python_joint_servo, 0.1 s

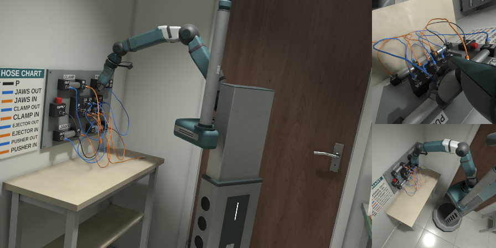R joints -39 31 84 40 -102, 579 370 378, 72 -18 -67, -40 68 -61, 0, tips 18 35 105, 19 57 107, 6 43 67. Torso joints 746. Base. Camera -1251 1144 602, 79 -58 -18, -56 -81 15
arm.servo_j([-0.675, 0.533, 1.459, 0.702, -1.773])
arm.gripper.move(0.000)
arm.move_thumb(0.018, 0.035, 0.105)
arm.move_index(0.019, 0.057, 0.107)
arm.move_middle(0.006, 0.043, 0.067)
torso.move(0.746)
base.move(0.000, 0.000, 0.000)

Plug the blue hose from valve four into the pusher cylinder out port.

arm.servo_j([-0.674, 0.546, 1.434, 0.708, -1.773])
arm.move_thumb(0.020, 0.049, 0.098)
arm.move_index(0.022, 0.044, 0.099)
arm.move_middle(0.006, 0.043, 0.064)
